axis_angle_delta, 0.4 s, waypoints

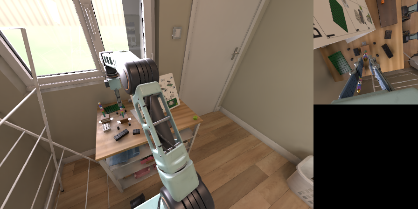R 627 91 180, 0 0 -100, -100 -1 0, 21. Base. Camera -1 99 596, 72 -33 -60, -42 -91 0

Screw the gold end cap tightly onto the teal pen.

position: 0.0 0.0 0.2; rotation: 0.00 0.00 1.00 50.8
base: 0.0 0.0 0.0
